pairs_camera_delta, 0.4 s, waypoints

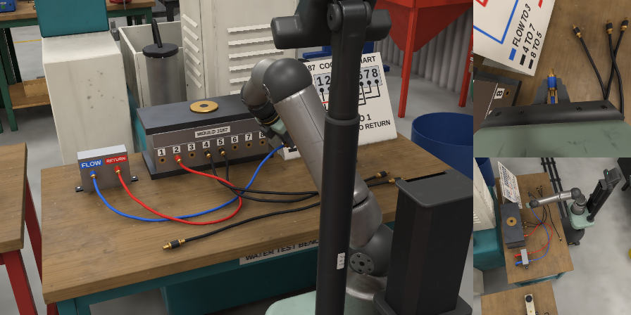R 155 -46 1551, 48 56 68, 60 35 -72, 17. Camera 774, -3 -89 -46

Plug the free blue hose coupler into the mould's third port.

position x=-98 y=-5 z=-24 rotation rx=-1.0 ry=-21.7 rz=-11.4 grip=-17
